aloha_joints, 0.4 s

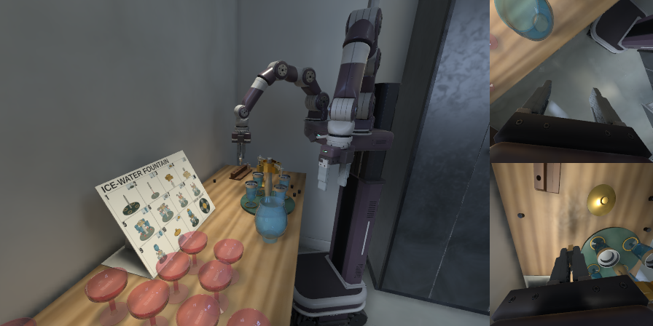R joints -15 40 30 74 -1 37 -62, 499 -71 195, 0 -1 -100, -98 21 0, 11. L joints 50 15 33 109 0 22 60, 269 436 242, 1 1 -100, -94 -34 -1, 73. Torso joints 846. Base. Camera 622 1030 507, -12 -95 -30, -99 12 1
[0.870, 0.259, 0.582, 1.903, -0.003, 0.385, 1.047, 0.78, -0.265, 0.689, 0.519, 1.287, -0.010, 0.643, -1.086, 0.12, 0.846, 0.000, 0.000, 0.000]

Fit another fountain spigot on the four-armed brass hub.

[0.870, 0.259, 0.582, 1.904, -0.002, 0.385, 1.045, 0.78, -0.458, 0.687, 0.445, 1.231, 0.001, 0.775, -0.221, 0.00, 0.846, 0.000, 0.000, 0.000]
